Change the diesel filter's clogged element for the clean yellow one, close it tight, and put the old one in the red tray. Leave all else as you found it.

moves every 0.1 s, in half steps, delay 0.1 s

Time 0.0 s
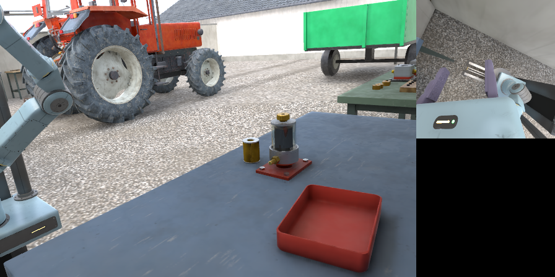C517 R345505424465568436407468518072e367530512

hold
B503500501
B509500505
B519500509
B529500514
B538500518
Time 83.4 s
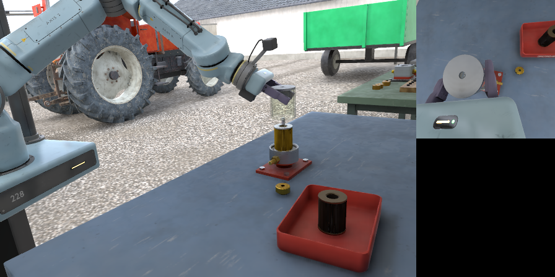C517 R539535427578553468462500408058e437464475

R498568500e521548515
R500552500e518540511
R500536500e512528507
R500526502e508520504
R500520500e506516504
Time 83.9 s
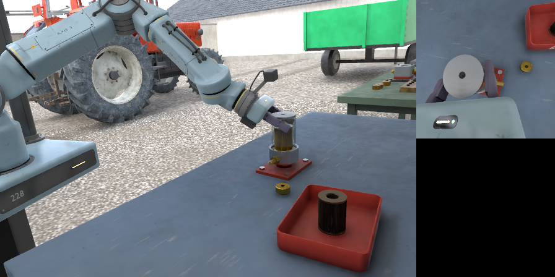C517 R539551427578553468462500408058e443475479

R500516500e504514504
R500510500e502508502
Re500502500
hold
hold
R500502500500500500514
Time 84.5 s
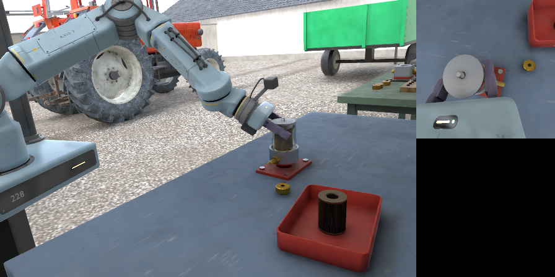C517 R539554427579553468462500408058e443478479

hold
hold
hold
R498498500
R484490503
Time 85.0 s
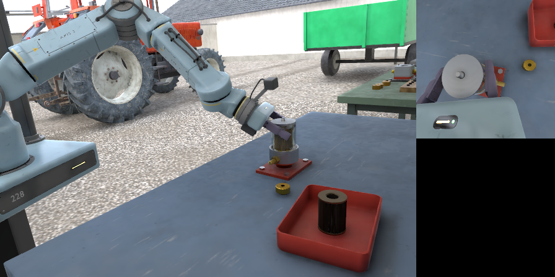C517 R539555427579553468462500408072e444479479

R468480507e479472513
R449466514e465456523
R437458521500502500500e453446528
R441452517502508504500
R458454506504512510468
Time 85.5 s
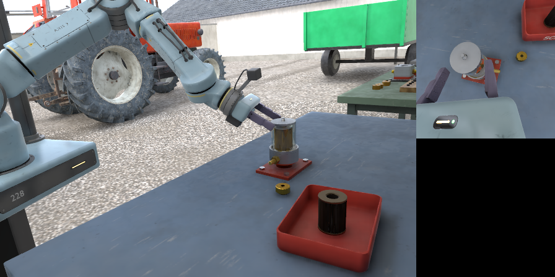C517 R528548430579553468462500408072e436469484

R478462489507518516500
R493472474509522518500
R502482462511524521500
R504490456513526521500
R506496452515528521500
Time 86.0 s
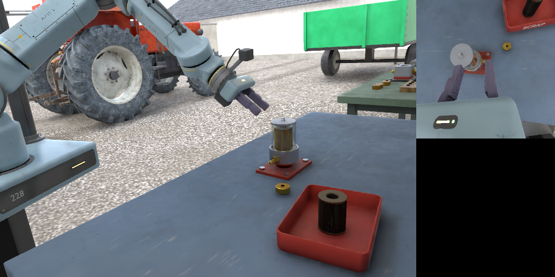C517 R522539426564566460446500416040e431457477

R506500452515528521500
R506502450517528519500
R504506452517528517500e530516453
R504514456519526517500e531528469
R503522468519526517500e535538477
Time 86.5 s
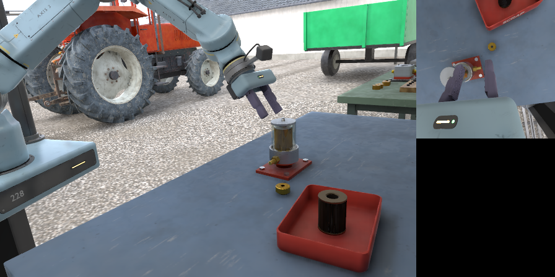C517 R524539413539581457426500433040e438456461

R503524470519528515500e535542479
R501530476521526513500e535546481
R501534480521526513500e533550483
R501538484522528511500e533550477
R501542488524526509500e531550475
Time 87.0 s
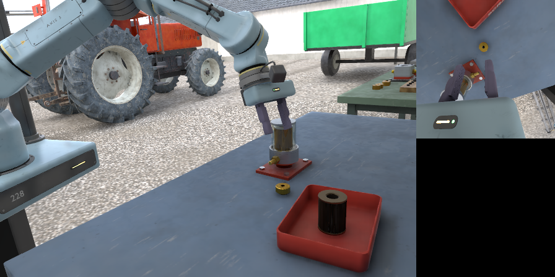C517 R524546405517593468412500453040e448468455

R498544490524526509500e529548471
R500546494524526509500e525546467
R500548496524528507500e525550469
R500548498522526505500e521546471
R500544500520522503500
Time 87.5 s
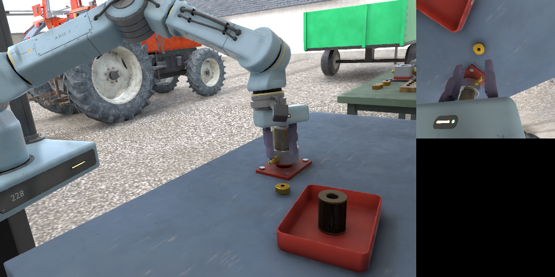C517 R524559403503599487403500477040e455482447

R500534498516518503500
R500524500512512503500
R500512502506506500500
hold
hold
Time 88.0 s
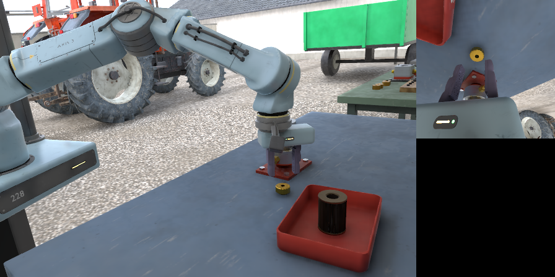C517 R525567403499600500400499492040e458488441

hold
R500512500
R500524498
R500534498
R500538500
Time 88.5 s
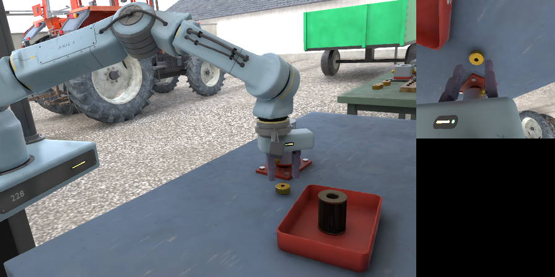C517 R524570403500600500400500492040e459490441

R502532500
R502524500500500500493
R502512500
R504504500
R504500500
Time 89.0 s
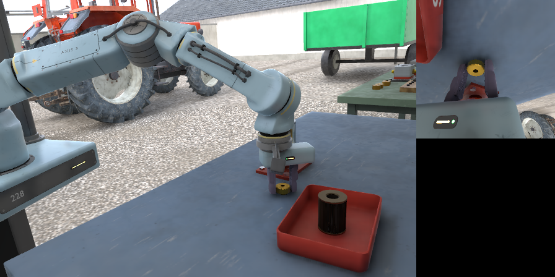C517 R525577403500600500400500492033e460494441

hold
hold
R500500500500500500467
hold
hold
hold
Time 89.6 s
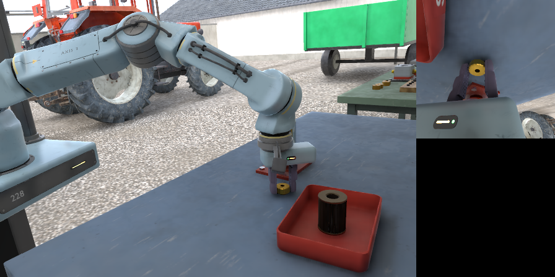C517 R525577403500600500400500492029e460495441

hold
hold
R500496500
R500480502
R500456504500498500500
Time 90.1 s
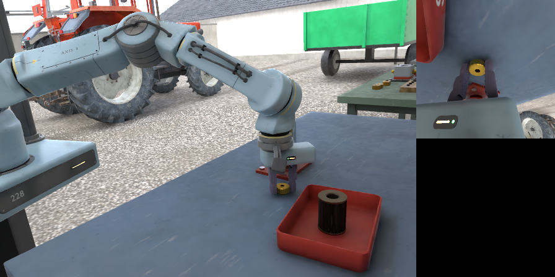C517 R525577403500600500400500492028e460495441

R503430514500494500500
R507412526500492500500e487460523
R512402541500488500500e485462529
R514404551500484500500
R517414561500482500500
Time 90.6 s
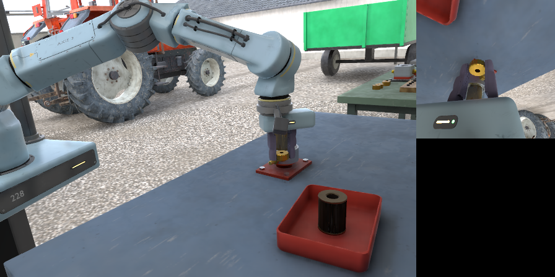C517 R527557408500600500401500485028e457485445

R521422571500482500500
R523446581500482500500
R523468579502484500500
R517490565502488500500
R512500545500492500500
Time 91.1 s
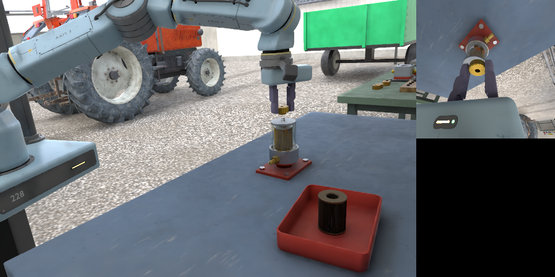C517 R532539428500600500405500469028e454481451

R505502522
R502502506
hold
hold
R500514500
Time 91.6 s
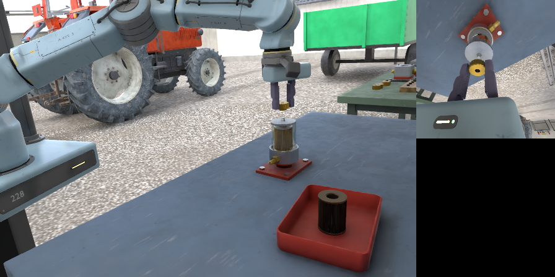C517 R534539434500600500406500466028e455482453

R500528498
R502530498
R500520498
hold
R500502500
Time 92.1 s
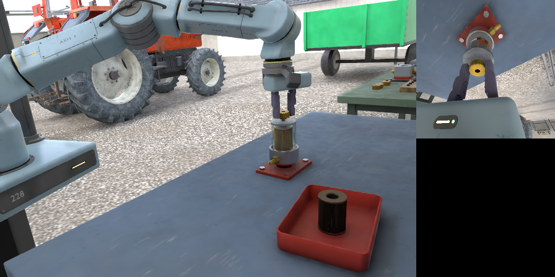C517 R534545434500600500406500466028e455485454

hold
hold
R498502504500544500500
R498502510500590500500
R499502512500606500500
R501502512498606500500
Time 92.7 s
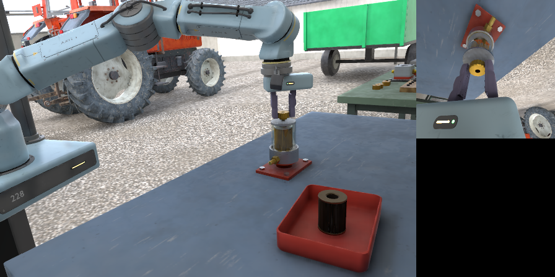C517 R534545435500600500400500508028e455486456

R504502510498606500500
R508502510498606500500
R510502508498606500500
R512502507498604500500
R514502505498602500500
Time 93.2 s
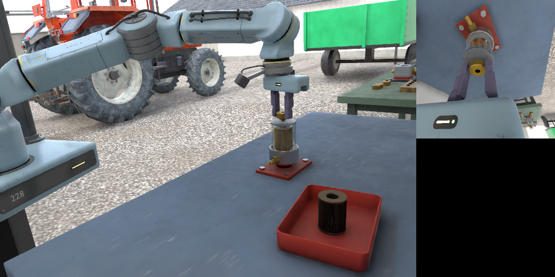C517 R535545438500600500453500588028e456492460

R514502501498602500500
R514502499498600500500
R514502497498598500500
R514502495498598500500
R512504493498598500500
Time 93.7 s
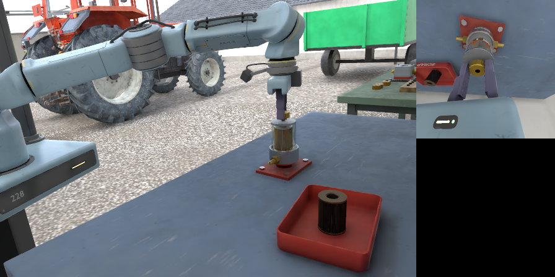C517 R538545439500600501544499590028e458499457

R512504491498596500500
R511504488498598500500
R509504486498596500500
R507504486498596502500
R503504484498596502500
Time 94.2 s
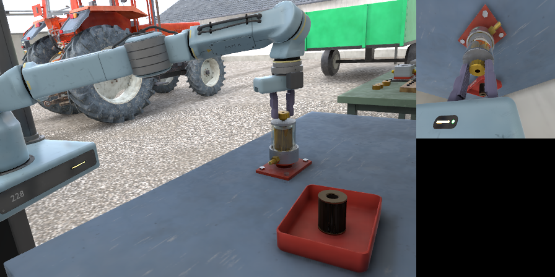C517 R540545437500600500598500519028e460503451

R501502484498598500500
R499502484498600500500
R497502484498606500500
R493502486498606500500e501502514
R491502488498606500500e499498520
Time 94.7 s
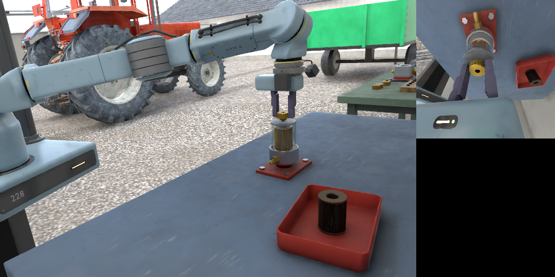C517 R540545434500600500572500431028e461505449

R488502489498608500500e499498522
R488500491498608502500e495500520
R488500495498602502500e493500522
R492500498498564500500
R496500498498524500500
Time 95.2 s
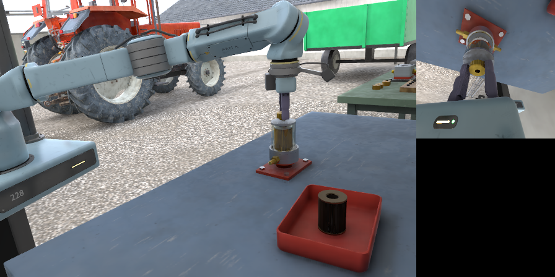C517 R537545432500600500485500401028e460505455

hold
hold
R500500500498500500510
R500500500498500500509
R500500500
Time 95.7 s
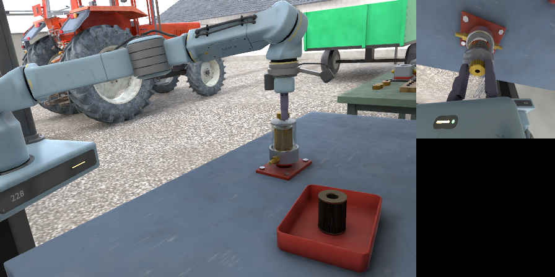C517 R537545432500600500479500402033e460505456

R500500500500498500500
R500502498500494500500
R498502494500484500500e498486500
R500502494500460500500
R508500498500422500500
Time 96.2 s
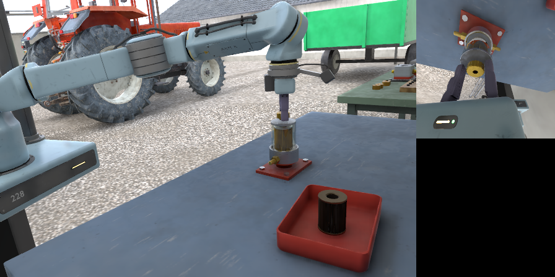C517 R537546431500600500490500401037e459504456

R516502503500398502500
R516500507502390502500
R514500509502386500500
R511500513502386500500
R509500514500388500500
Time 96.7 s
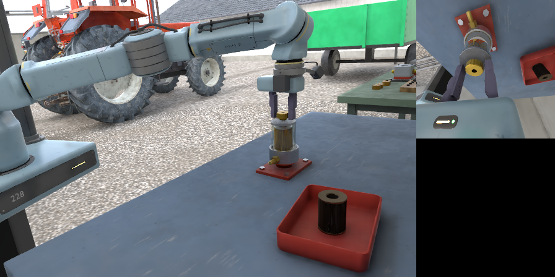C517 R540546433500600500577500436037e460502448

R505500512500394500500
R501500516502396500500
R499500516502400500500
R497498514500402500500
R493498514500402500500
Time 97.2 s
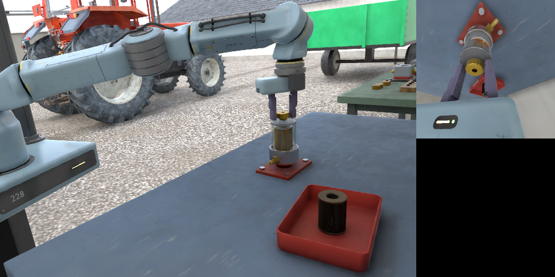C517 R541546436500600500595500530037e461501446

R489500512500402502500
R489500512500404502500
R488500509500402500500e491470530
R486500505500404500500
R486500503500410500500
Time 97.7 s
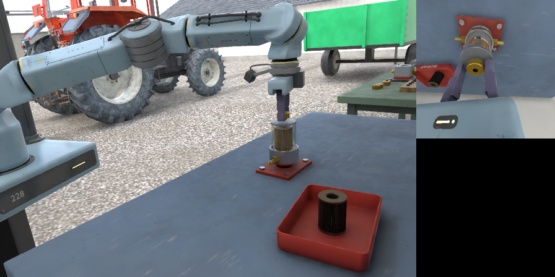C517 R539546439500600500533500594037e459496453

R488500499500416500500
R488498497500414500500
R486498495502406500500
R486500493502400500500
R488500491500398500500
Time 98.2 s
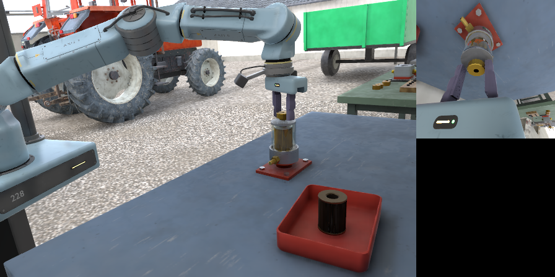C517 R535546439500600501450499587037e456489457

R491500488500396500500
R493500486500396500500
R495500484500394500500
R497498484502394500500
R501500484502398500500
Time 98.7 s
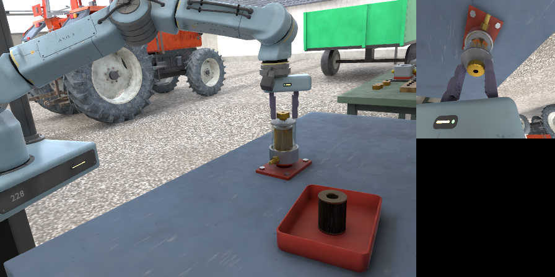C517 R533546436500600500400500505037e454482454

R502500490500432500500
hold
R500500500500496500500
hold
hold
